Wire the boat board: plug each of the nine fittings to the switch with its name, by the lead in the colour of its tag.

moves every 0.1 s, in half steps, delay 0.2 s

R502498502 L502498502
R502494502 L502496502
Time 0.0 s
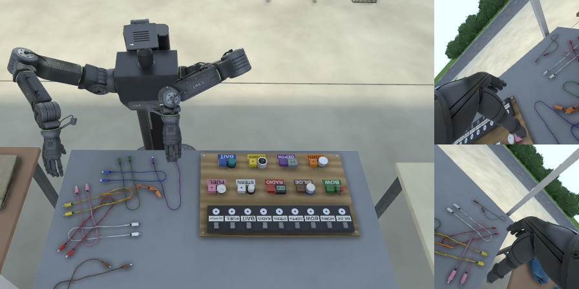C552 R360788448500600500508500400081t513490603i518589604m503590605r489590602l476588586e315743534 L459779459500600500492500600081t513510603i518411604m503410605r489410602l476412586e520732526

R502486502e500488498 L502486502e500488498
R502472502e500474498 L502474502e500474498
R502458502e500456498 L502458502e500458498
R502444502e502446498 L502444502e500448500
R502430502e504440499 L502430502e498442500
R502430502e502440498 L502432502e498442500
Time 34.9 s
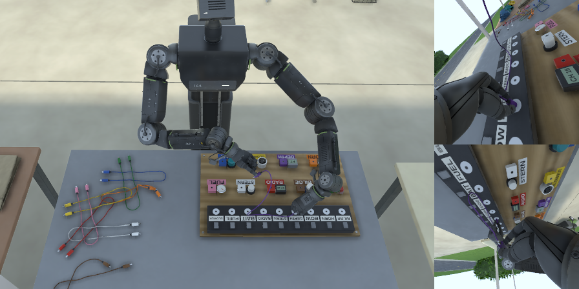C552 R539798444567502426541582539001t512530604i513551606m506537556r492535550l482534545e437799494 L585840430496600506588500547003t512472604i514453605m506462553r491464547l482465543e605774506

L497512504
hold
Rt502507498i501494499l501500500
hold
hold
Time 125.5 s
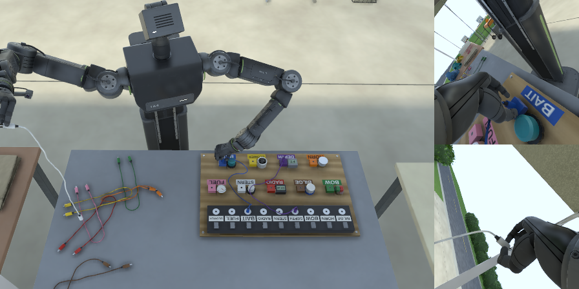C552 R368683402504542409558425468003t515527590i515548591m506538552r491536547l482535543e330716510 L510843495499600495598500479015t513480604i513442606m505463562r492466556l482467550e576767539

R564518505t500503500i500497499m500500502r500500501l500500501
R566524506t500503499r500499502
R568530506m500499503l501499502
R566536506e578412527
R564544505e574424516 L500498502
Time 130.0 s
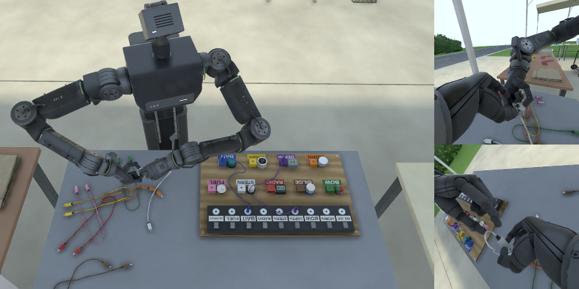C552 R430801450563539568538560430003t514527591i515548591m506537556r492536549l482534545e332757478 L437790444444576535570521568015t513480605i513442606m505463562r492466556l482467550e540779482

L497504505t500501500
L492510509502502500500t500501500
L487516512
L485520513t500499500
L485522515t500499500
L485522515
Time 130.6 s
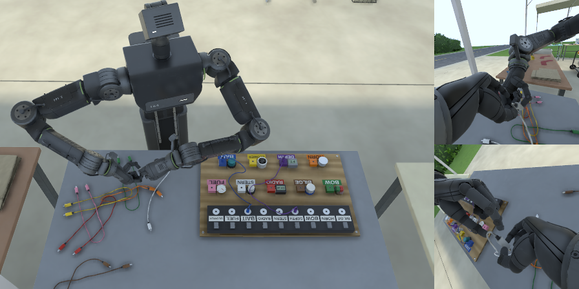C552 R430801450562539568538560430003t514527591i515548591m506537556r492536549l482534545e332757478 L436792445445575536571520568016t513481605i513442606m505463562r492466556l482467550e539780482

L485520515
L487516512
L492512509
L496508507
hold
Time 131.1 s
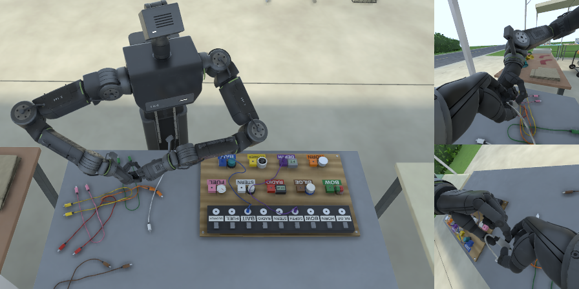C552 R430801450562539568538560430003t514527591i515548591m506537556r492536549l482534545e332757478 L432796447445575536571520568015t513480605i513442606m505463562r492466556l482467550e538783483

hold
hold
hold
L499500504t500495500i500506500
hold
Lt500495500i500507500
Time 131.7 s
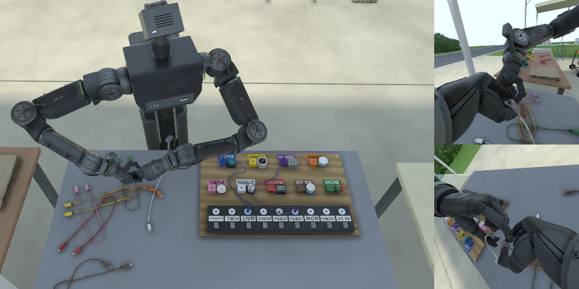C552 R431801450562539568538560430003t514527591i515548591m506537556r492536549l482534545e332757478 L432797447445575536571520568015t513480605i513442606m505463562r492466556l482467550e537783483

L501500504t500495500i500507500
Lt500495500i501507500
Lt500495500i501507500
Lt500498500i501505499
Lt500492498i501511497m500500499r500500499
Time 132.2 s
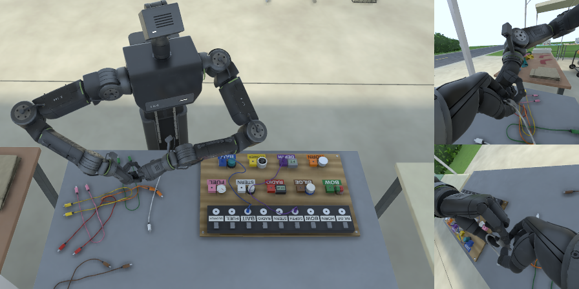C552 R430801450562539568538560430003t514527591i515548591m506537556r492536549l482534545e332757478 L432797448445575536571520568004t513473605i513450607m505463562r492466556l482467550e537783483

Lt501486496i503517494m500500497r500500497l500500498
Rt502504498i501496497r500499500l501500500 Lt501483495i503518494l501500498
Rt502505498i501495497 Lm500500497
Rt502506497m500500499r500500499l500501499 Lm500500497r500500498l501499498
Rt501507497m500500498r500501498 Lr500500498
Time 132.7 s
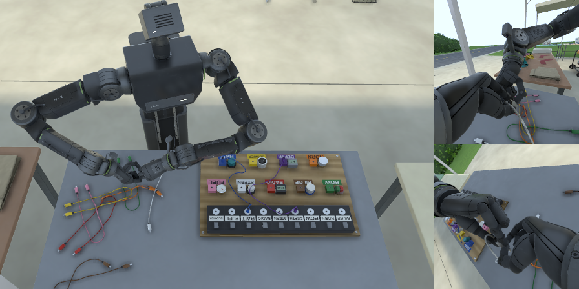C552 R431801450562539568538560430003t514527591i516548591m506537556r492535549l482534545e332757478 L432797448445575536571520568002t512474605i516454606m505463560r492466553l482467548e537783483

Ri501495497l500501498
Rt501508496i501494497 Lt503482495m500500497r500500498l500500498
Rm500500499
Rr500500499
Lm500500498r500500498l500500498
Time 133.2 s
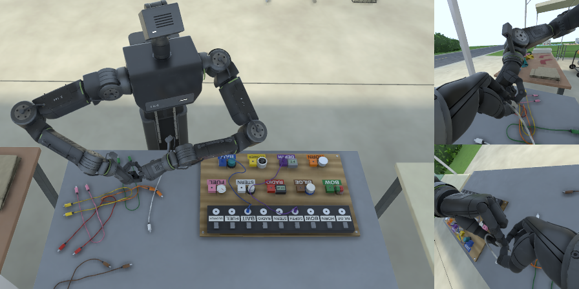C552 R431801450563539568538560430003t515527591i516548591m506537554r492536548l482535543e332757478 L432797448445575536571520568002t511474605i516455606m505463556r492466551l482466546e537783483

hold
hold
Lm500499499r500499499l500499499
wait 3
Lt502489496i499510496m500500502r500500501l500500501
Lt502499498i498497499m500502506r500501505l501501504
Lt502505499i498488499m500500507l501502505
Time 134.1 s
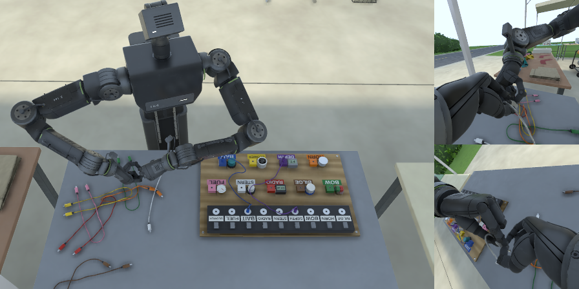C552 R431801450563539568538560430003t515527591i516548591m506537553r492536547l482535543e332757478 L432797448445575536571520568003t511474606i516455606m505462553r492465548l482465543e537783483

Ri501494497 Lt501506499i498485499m500500505l500501505
Rt500505498i500496498 Lt501506500i498487498m500500502
Rt500504499i500497499m500500501r500500501l500500501 Lt501505500i499495500m500500502r500500502l500500502
Rt500504498m500500502r500500502
Rr500499502l500499502 Lm500500502
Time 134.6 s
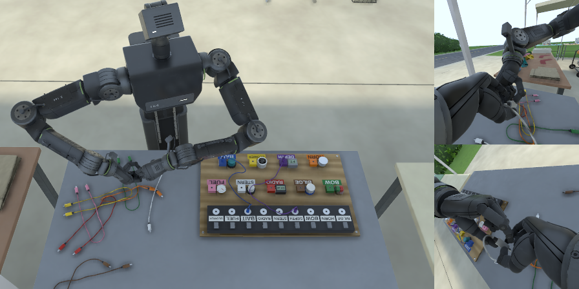C552 R430801450562539568538560430003t515527591i515548591m506537553r492536547l482535543e332757478 L432797448445575536571520568016t512480604i513440605m505463560r492466553l482467549e537784483

Rm500500502 Li500502500r500500501
hold
Lt500499500m500500501
Lt500498500
hold
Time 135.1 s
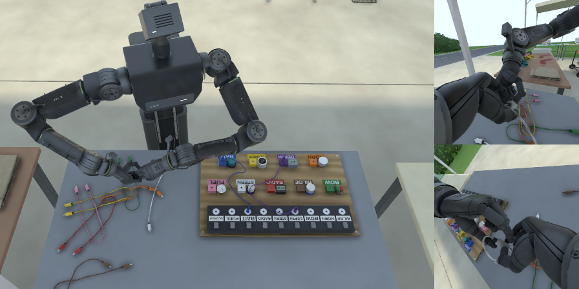C552 R431801450562539568538560430003t514527591i515548592m506537556r492535549l482534545e332757478 L432797448445575536571520568017t513482604i513441605m505464562r492467555l482467550e537784483

hold
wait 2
L503498505t500497500i500503500
L505500507t500496500i500505500
Lt500496500i500505500
L503500507t500496500i500505500
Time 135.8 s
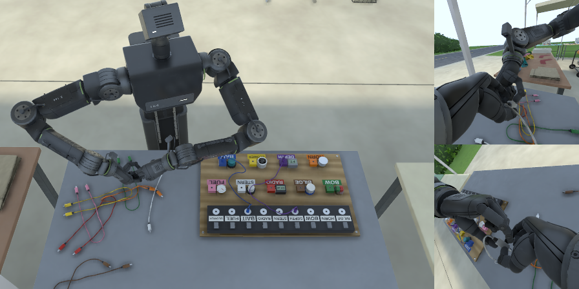C552 R430801450562539568538560430003t514527591i515548592m506537556r492535549l482534545e332757478 L432797448445575536571520568013t513479604i513442605m505464562r492467555l482467550e537784483

Lt500496500i501505500
L501498504i501505500
Lt500496500i501505500
Lt500499500i500503500
Lt500495499i500506498m500500499
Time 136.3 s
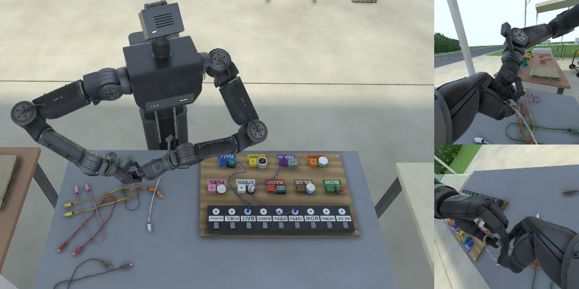C552 R430801450562539568538560430003t514527591i515548592m506537556r492535549l482534545e332757478 L432797448445575536571520568005t513474604i514449606m505463562r492467555l482467550e538784483

Lt501489497i502512496m500500497r499499498l500500498
Lt501486496i502514495r500500497
Lm500500497l501500498
Lm500500497r500500498l501500498
Lr500500498
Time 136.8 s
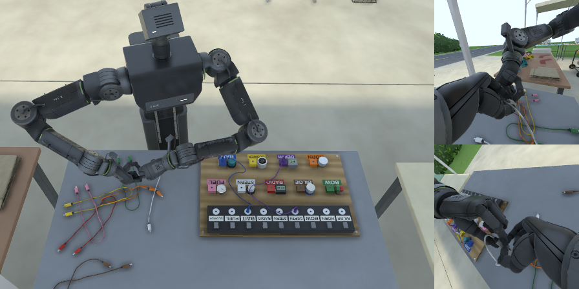C552 R431801450562539568538560430003t514527591i515548592m506537556r492535549l482534545e332757478 L432797448445575536571520568002t513472604i513451606m505463560r492466553l482467548e538784483

Lm500500497r500500498l500500498
Lr500500498l500500498
hold
Lm500500498r500500498l500500498
Rt501502499r500500501
Rt500501500i500499499r500500501
Rt500499500i500501500r500500499 Lm500499498r499499499l500499499
Ri500502500r500500499
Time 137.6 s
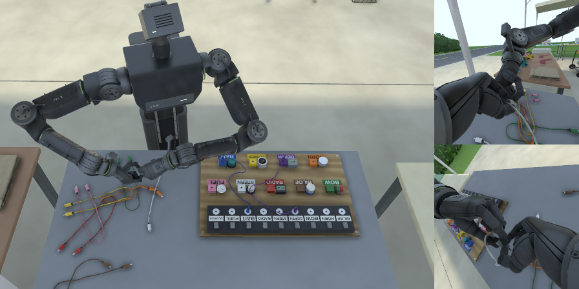C552 R431801450562539568538560430003t515527591i515548592m506537556r492535550l482534545e332757478 L432797448445575536571520568002t512472605i513451606m505463555r492467549l482467544e538784483

Rt500498500i500502500
Rt500497500i500503500
Rt500494501i499507500m500500502r500500502l500500501 Li502513495r500499499l500499500
Rt500495500m500499504r500498503l501499503
Rt500497500m500500505
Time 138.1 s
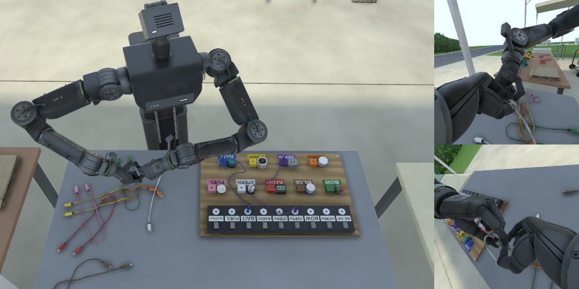C552 R430801450562539568538560430007t514525591i515551592m506537556r492535549l482534545e332757478 L432797448445575536571520568003t512472605i513451606m505462553r491466548l482466543e538784483

Rm500500504r500498503l501499503
Rr500500502 L502498502
R496496497m499500502 L504494501
R490492490r500500501l500500501 L509488498
R476492477498498502500r500500501l500500501 L522472492
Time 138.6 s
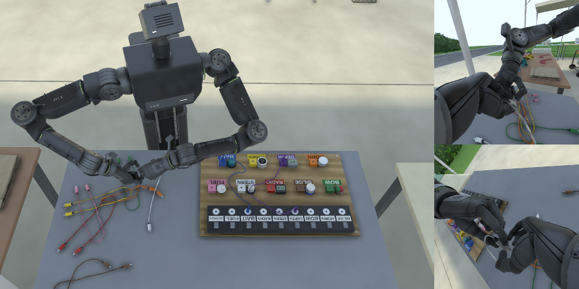C552 R430801450562539568538560430013t514521591i514557592m506537561r492533553l482533549e332757478 L432797448445575536571520568003t512472605i513451606m505462553r491465547l482465543e538784483

R465496462493494503500r500500501l500500501 L537456489496500497500
R466510450478482510500 L562430495482502486500
R474524441460468514500r500501501 L585412506467504473500
R486540440445456517500 L605404526451510461500
R498550440437448515500 L618408543445520452500e585386516
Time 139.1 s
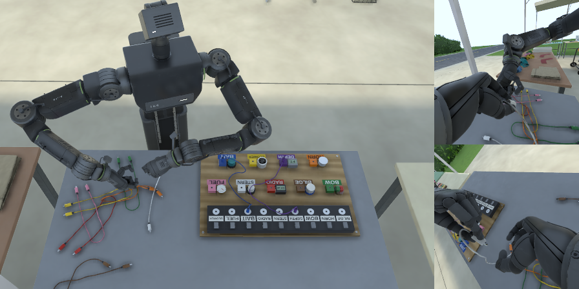C552 R425801443558545568541557428013t514521591i514557592m505537562r492533554l482533550e332756478 L439790447448579533572520566003t512472605i513451606m505462553r491465547l482465543e541780483

R508556444434444513500 L625434559448532444500
R513560446433442508500 L621466566456542438500
R517564448434440503500 L603520565472544439500
R518566453435436499500 L579564553487540446500e528464520
R520568455437434497500 L549582539496530460500e514480511
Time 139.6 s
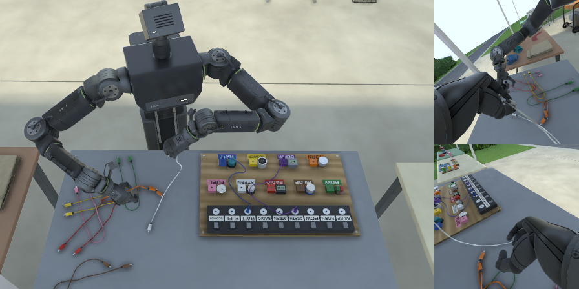C552 R424812431530575558563530429013t514521591i514557592m505537562r492534555l482533550e340773473 L462777455482598508587512547003t512472605i513451606m505462553r491465547l482465543e556760486

R519570457440432495500 L526580524501520474500e504494503
R520570461444430494500 L509558514e500504500
R522570466448428495500 L502538511
R521570468450424496500 L501520506
R521572470453424498500
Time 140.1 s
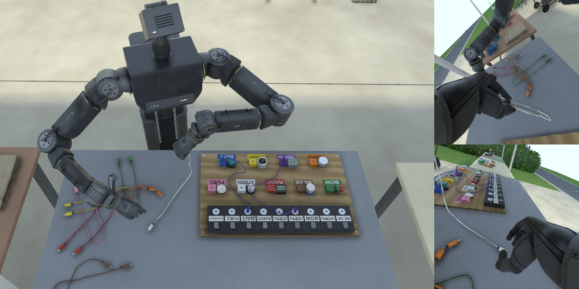C552 R427827421512593534591503458013t514521591i514557592m505537562r492534555l482533550e349784469 L471791461505600507595493532003t512472605i513451606m505462553r491465547l482465543e560756489

R519570475457426501500 L501504504
R517566479460430504500
R513558486468442506500
R511548494476454505500
R508534500485472503500
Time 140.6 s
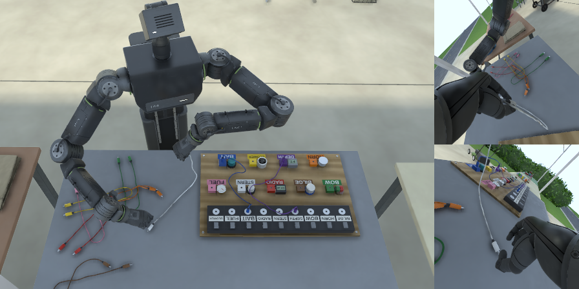C552 R431841415503600508600497507013t514521591i514557592m505537562r492534555l482533550e359791464 L471793461505600507595493531003t512472605i513451606m505462553r491465547l482465543e560757489

R505522503
hold
hold
hold
hold
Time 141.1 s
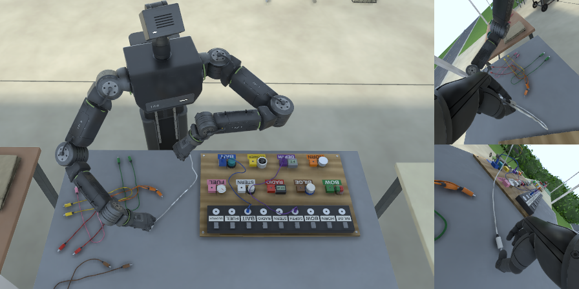C552 R432847414500600500597499523013t514521591i514557592m505537562r492534555l482533550e364794462 L471793461505600507595493531003t512472605i513451606m505462553r491465547l482465543e560757489

hold
hold
hold
hold
hold
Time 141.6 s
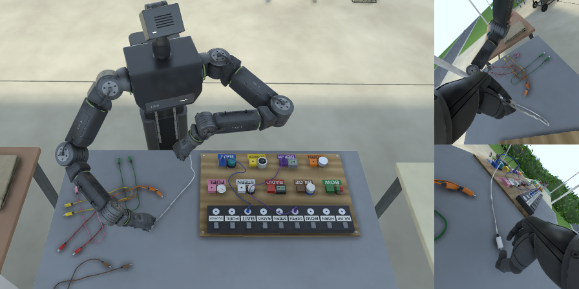C552 R432847414500600500597500523013t514521591i514557592m505537562r492534555l482533550e364794463 L471793461505600507595493531003t512472605i513451606m505462553r491465547l482465543e560757489

hold
hold
hold
R504500503500526500500
R505504503500556502500
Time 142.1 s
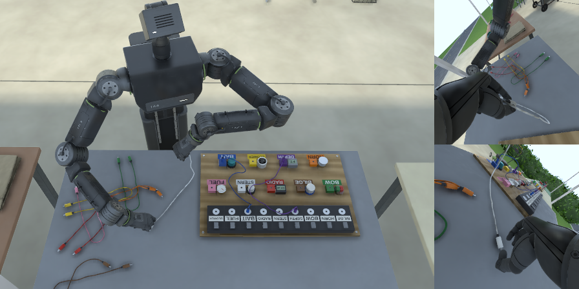C552 R432847414500600500597500523013t514521591i514557592m505537562r492534555l482533550e364794463 L471793461505600507595493531003t512472605i513451606m505462553r491465547l482465543e560757489

R510510502500590502500
R514514503498608500500
R518520502498606498500
R518526502496588497500
R516532501496558497500
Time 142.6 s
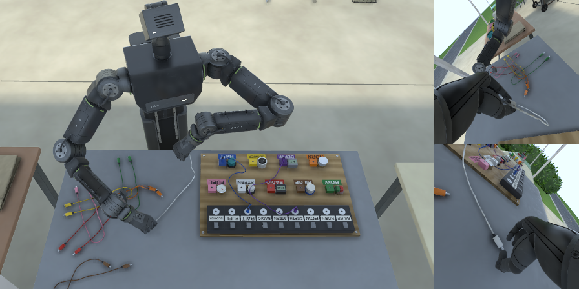C552 R433849414498600501597502477013t514521591i514557592m505537562r492534555l482533550e360795468 L471793461505600507595493531003t512472605i513451606m505462553r491465547l482465543e560757489

R514534503498532500500
R508530502
R505524503
R502518502
R502512502
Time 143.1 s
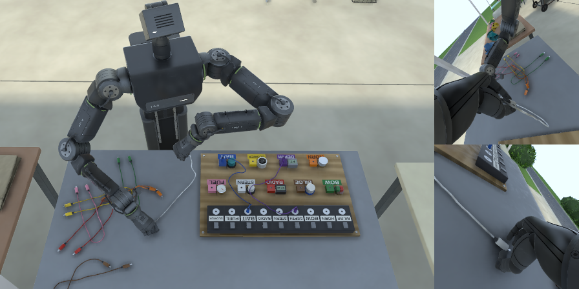C552 R436855414500600500585501447013t514521591i514557592m505537562r492534555l482533550e362801475 L471793461505600507595493531003t512472605i513451606m505462553r491465547l482465543e560757489

Ri500500499
hold
R500504502
Rt500501500i500501501
hold
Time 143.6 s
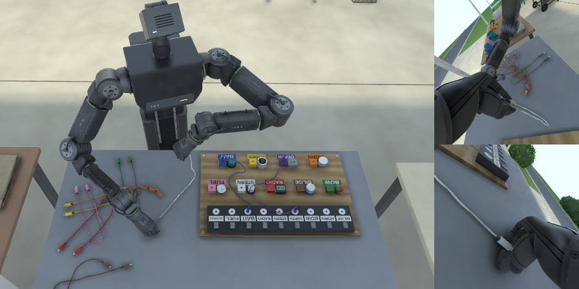C552 R436857414499600500584500446013t514521590i514557591m505537562r492534555l482533550e362802475 L471793461505600507595493531003t512472605i513451606m505462553r491465547l482465543e560757489

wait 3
Rt500505500i500496501
hold
R499504504500500500500
Ri500496501
Ri500496501
Rt500501500i500496501
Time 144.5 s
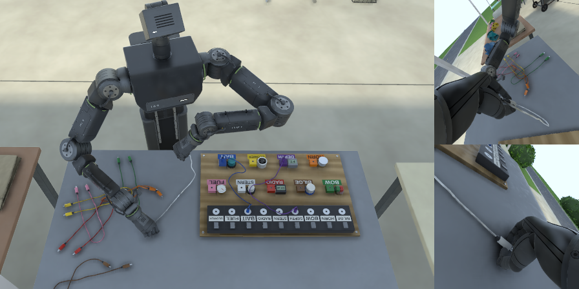C552 R436857413500600500584500446007t514526590i515554591m505537562r492534555l482533550e362802475 L471793461505600507595493531003t512472605i513451606m505462553r491465547l482465543e560757489

Rt500502500i500496501
Rt500499500i500500501
Rt500501499i500499499
Rt501503498i501497498m500500497r500500498l500500498
Rt501505498i501495498
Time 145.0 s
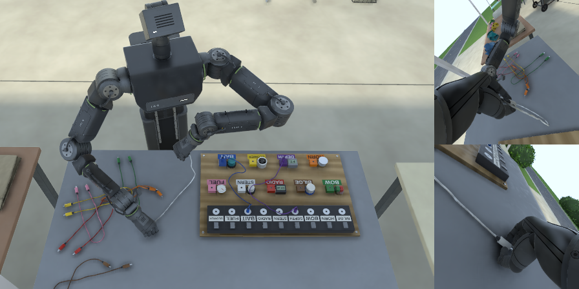C552 R436857414500600500584500446004t514527590i515550591m505537562r492534555l482533550e362802475 L471793461505600507595493531003t512472605i513451606m505462553r491465547l482465543e560757489

R500502502r500500497l501500498
R502494502t501505498i501495499m500500497l501501498 L508498500
R502484502r500500498 L524496495
R505460505t501506498m501500497r500500498l500500498 L555498483
R511430506i501494498m501500497r499500498l500500498 L592502470
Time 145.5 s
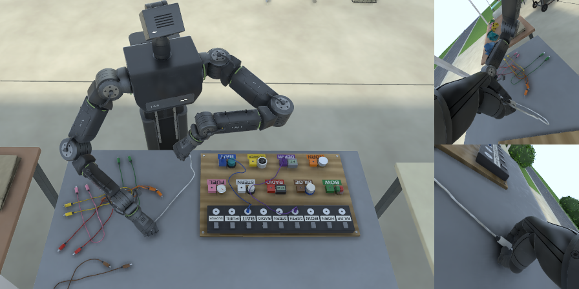C552 R436857414500600500584500446002t514528589i516549590m505537559r492534552l483533548e362802475 L471793461505600507595493531003t512472605i513451606m505462553r491465547l482465543e560757489

R521400515509498494500 L625508461
R538376524525498481500m500500498r500500498l500500498 L648514456
R554368536544498466500 L659520452500498500500
R566374545557500453500t501506498i500494497m500501498r500501498l500501498 L662524448500496500500
R575388552566506447500 L662528448506490501500e528494559
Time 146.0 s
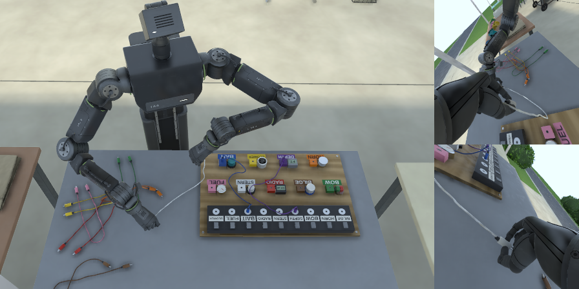C552 R439844415503600504585500447002t515528590i517549591m506537555r492534550l482533545e360799473 L488794455505600507595493531003t512472605i513451606m505462553r491465547l482465543e568757501

R581404560571512443500 L663532446512482502500
R586418565575520446500 L662536448515472505500
R590428568577528453500r500501499l500501500e550544523 L660542448517466506500
R592438570578534459500 L660548450515464505500
R593448571580538468500 L658554449511464504500
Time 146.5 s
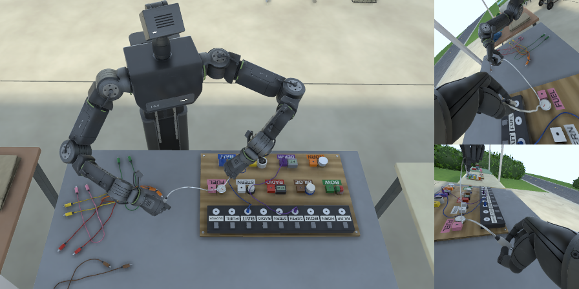C552 R454822427535583543581496441002t515528590i516549591m506538553r492535548l482534543e365800470 L520799445502599512592493538003t512472605i513451606m505462553r491465547l482465543e574757513

R592456570582538478500 L651566452506468501500
R592460570584536487500 L644576455497472495500
R586466567584532497500 L629588460488478489500
R579470562583526503500 L611598466481486484500
R567476551574518507500 L583598476481492484500e483532482
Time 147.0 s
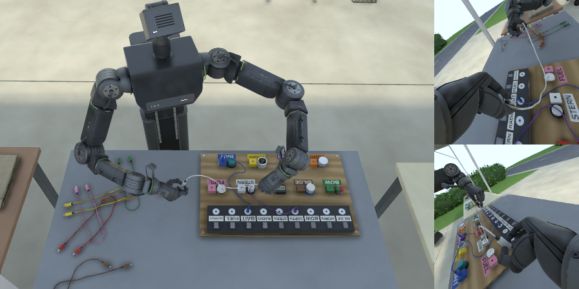C552 R474811441562543565565519426002t515528590i516549591m506538553r492535547l482535543e375809476 L551811435495598519582493558003t512472605i513451606m505462553r491465547l482465543e573760512

R551482537560512506500 L552588486484496487500
R535486526540506506500 L526568493490498490500
R521490517522502503500 L509544496
R510492510
L498508500
